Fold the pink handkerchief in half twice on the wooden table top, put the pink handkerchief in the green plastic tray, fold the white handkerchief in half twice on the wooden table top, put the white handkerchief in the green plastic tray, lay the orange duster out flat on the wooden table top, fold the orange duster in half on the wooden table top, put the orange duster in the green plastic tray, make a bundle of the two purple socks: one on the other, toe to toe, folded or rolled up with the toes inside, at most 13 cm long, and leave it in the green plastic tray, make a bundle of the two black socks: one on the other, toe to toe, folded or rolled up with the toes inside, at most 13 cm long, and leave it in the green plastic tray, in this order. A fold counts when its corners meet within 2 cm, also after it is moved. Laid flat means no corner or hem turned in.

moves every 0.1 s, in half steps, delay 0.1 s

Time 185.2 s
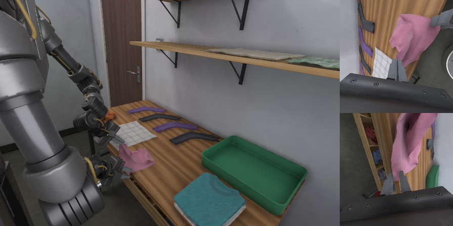C525 R463647405554561557542421545013e454581314 L449625432550574545445567451002e399568477

hold
hold
R498500500500500500496
hold
hold
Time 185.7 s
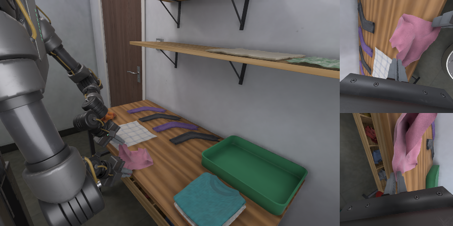C525 R463647405554561557542421545006e454582314 L449625432550574545445567451002e399568477

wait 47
R500500500500500500495
hold
hold
hold
hold
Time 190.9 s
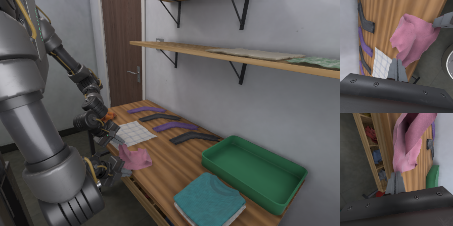C525 R462647405554561557542421545002e454582314 L449625432550574545445568451002e399568477

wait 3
R504492498 L498500500496496498500
R506486494498502502500 L496498500492492495500
R508484493496504504500 L494498500490488495500
R506484492496504504500 L494498500490488493500
R507482490496504504500e516494497 L492498499490486493500
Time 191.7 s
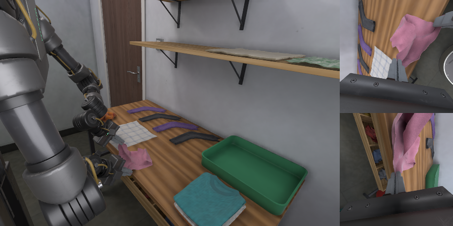C525 R464645404554563556544422545002e456581313 L449625432550574544449567446002e399568477

R509480489496504504500 L494496500488484493500
R511478489496504506500 L492496497487482491500
R511476489496506506500 L492496497487482489500
R511474485496506506500 L490496497485480489500
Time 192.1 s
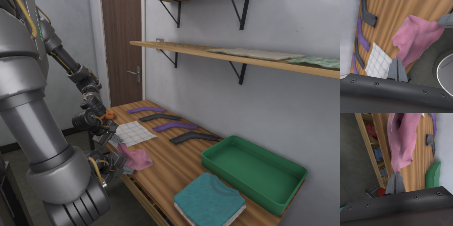C525 R465640401553567552548426546002e459580312 L447624431549575544461564434002e398568478

R513472483494506506500 L490494495485478491500
R515470481494504506500 L488492493483476491500
R515470481496504506500 L489492491483476489500
R518468475496502506500 L488492493483474489500
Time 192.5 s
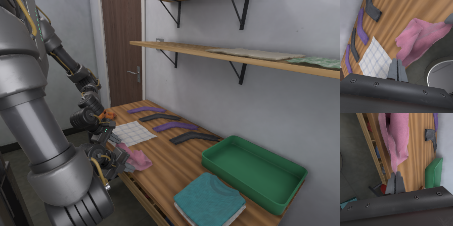C525 R468635398553570548552429547002e461579310 L445623431548577543474559424002e396569479

R518466471496502506500 L489490491481474491500
R518466469494500506500e512488471 L487488491481474491500
R516466467494500506500e500492464 L487486491481472489500
R514466467496500506500e489496459 L485486489481472489500
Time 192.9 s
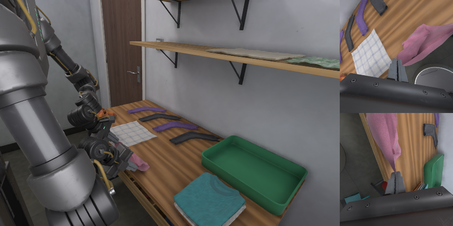C525 R472628392550575544556434550002e464576303 L443621429546579541495548413002e394570479

R510468467496500504500e480498461 L483486487481472491500
R508472466496500504500e474502468 L481486487483472491500
R506476468494502506500e470504474 L481488489485472491500
R504480470494502506500e461510481 L477492488484474493500
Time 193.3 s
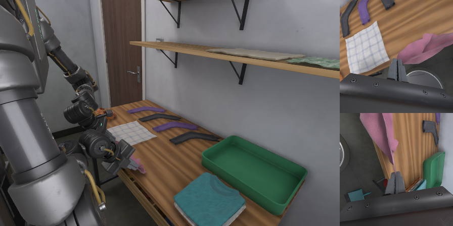C525 R473622387547577543558437552002e462575297 L440618426544581538514536408002e392571478

R500482470494502506500e451512489 L475492488486476495500
R496486470492502503500e438520494 L473494488488476497500
R494486468492504503500e424522501 L471494488490478499500
R492488467494504504500e401524506 L471496488492480499500
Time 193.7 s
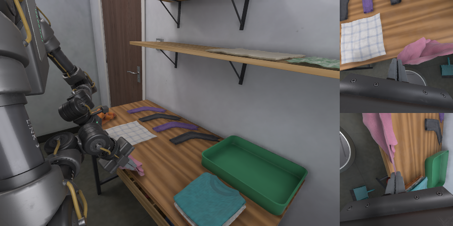C525 R471618382542581540560442554002e453578294 L437616422543583535531523408002e391572476

R488490471494502504500e377526508 L473496484492482497500
R486494475494502504500e364522519 L477496483492484497500
R486496473e366512527 L477496484492486497500
R486496475496502502500e378506534 L479496487494486500500
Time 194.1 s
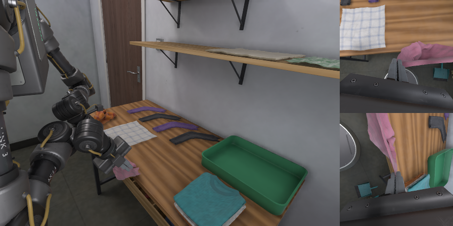C525 R468615376539584537563446556002e425583297 L432615417540585534545515412002e389574473

R487498477494502502500e389502541 L481498487494488500500e503504490
R487498479494502502500e401496548 L481498487494490500500e520492497
R487500481496502502500e415492545 L483500491494490498500e536484504
R493500486e444494530 L490502497e528488504
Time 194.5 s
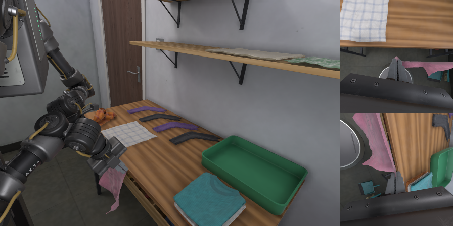C525 R465614373538586535564449557002e409583303 L428614414539586533551509415002e391574472

R499502492498502500500e475496516 Le510494501
Re495498508
hold
L496502504
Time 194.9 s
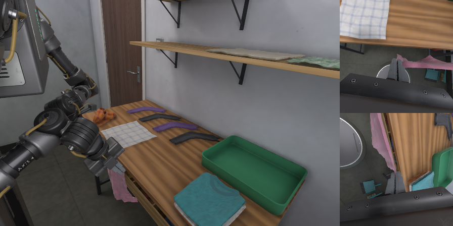C525 R464614371537586534564450558002e402582307 L427614413539586532554507416002e395573472

hold
hold
hold
hold
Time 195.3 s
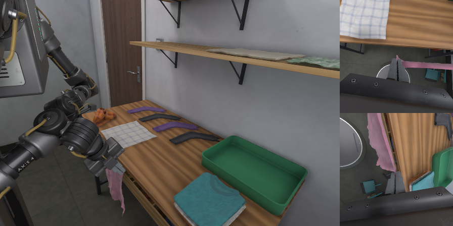C525 R464614371537586534564450558002e402582306 L427614413539586532554507416002e395573472

hold
hold
hold
hold
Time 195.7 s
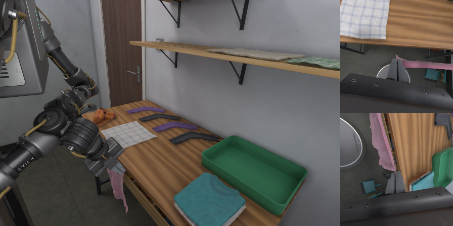C525 R464614371537586534564450558002e402582306 L427614413539587532554507416002e395573472

hold
hold
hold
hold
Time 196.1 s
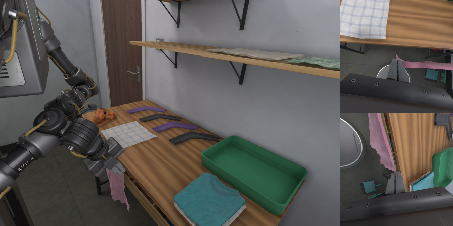C525 R464614371537586534564450558002e402582306 L427614413539587532554507416002e395573472

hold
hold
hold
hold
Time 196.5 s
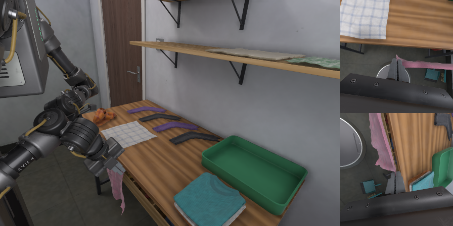C525 R464614371537586534564450558002e402582306 L427614413539587532554507416002e395573472

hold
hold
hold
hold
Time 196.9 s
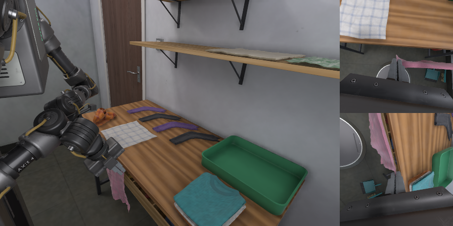C525 R464614371537586534564450558002e402582306 L427614413539587532554507416002e395573472

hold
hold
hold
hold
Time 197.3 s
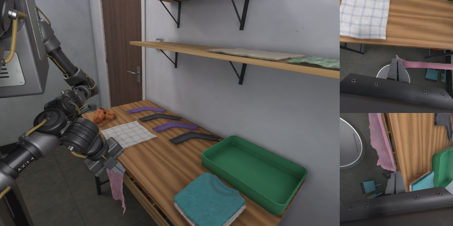C525 R464614371537586534564450558002e402582306 L427614413539587532554507416002e395573472

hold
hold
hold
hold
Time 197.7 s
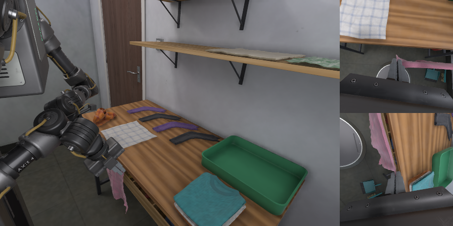C525 R464614371537586534564450558002e402582306 L427614413539587532554507416002e395573472

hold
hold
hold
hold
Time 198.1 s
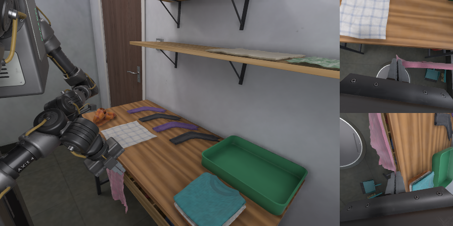C525 R464614371537586534564450558002e402582306 L427614413539587532554507416002e395573472

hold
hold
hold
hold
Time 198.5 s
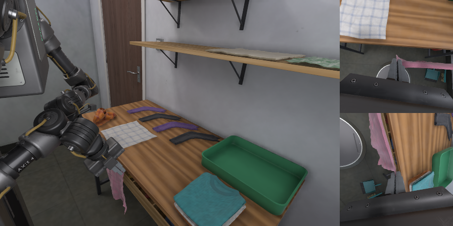C525 R464614371537586534564450558002e402582306 L427614413539587532554507416002e395573472

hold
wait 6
R508504503 L501502508
R514506507e497500514 L507502512504500502500
R517506509e495500518 L511504515
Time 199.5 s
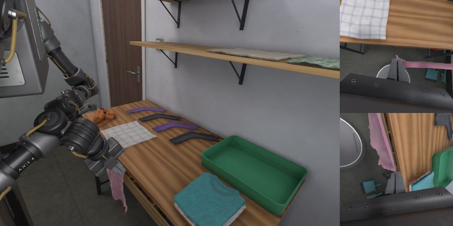C525 R464614372537586534564449558002e403582306 L428614414539586532554507416002e395573472

R515506511e497500516 L511508517
R517506513e503502510 L513508517
R517508513e505502512 L515508517
R519508513e505502512 L515508517
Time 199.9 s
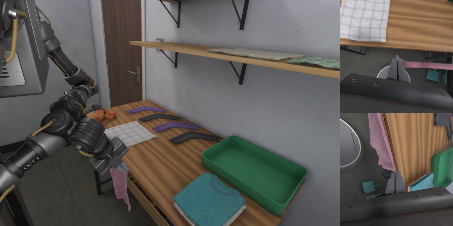C525 R467615374537586534564450558002e402583309 L431615416538586533554508416002e394572474

R519508513e507502510 L517508519
R521508515e516504507 L519508519
R521510517e524504504 L519508521
R525510520e530506502 L521510521
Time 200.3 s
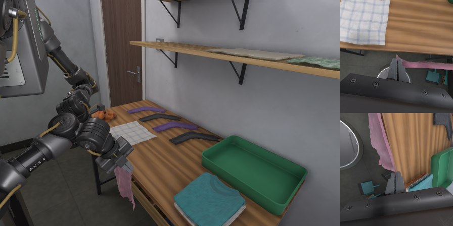C525 R471617378537586534564450558002e404583311 L434617419538586533554508416002e394572476

R525510520e530504502 L523510521
R527510522e528504504 L525510524
R527510524e524504506 L524510526
R529510524e519504511 L526510528
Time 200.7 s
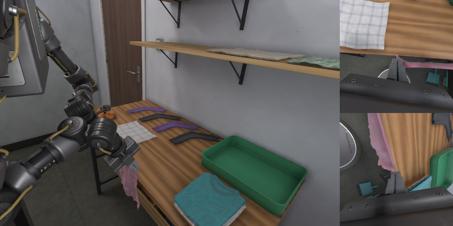C525 R476619382538586533564450558002e411585312 L440619424538586533554508416002e392571479

R531510524e513502519 L528510528
R530510526e508502527 L530510530
R532510528e508502531 L530512530
R534510530e514502529 L532512532
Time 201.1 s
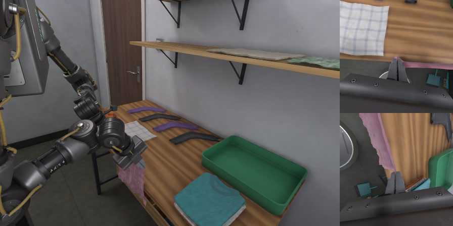C525 R481621387537586533564450558002e412585314 L445620428538586533554508416002e391570480

R534510530 L532512532
R534512530 L532512532
R536510530 L532512532
R534510530 L534510534
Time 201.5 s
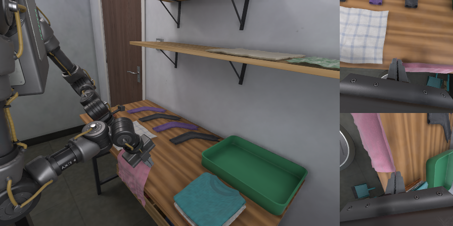C525 R488623393538586534564450558002e414586321 L451623434538586533554508416002e389571481

R536510530 L534510534
R536510532 L534508534
R536508530 L532508532
R534506530e523498542 L532506532
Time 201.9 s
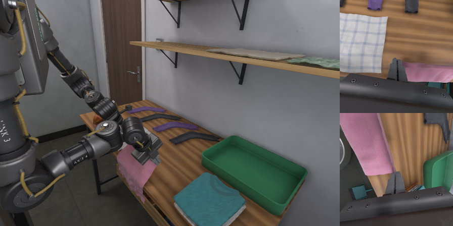C525 R495624399538586534564450558002e417586329 L458624440538586533554508416002e386572480

R534504528e524498540 L532506530
R532504530e524496536 L530504532
R532502528e526496532 L530504530
R530502526e526494532 L528504528
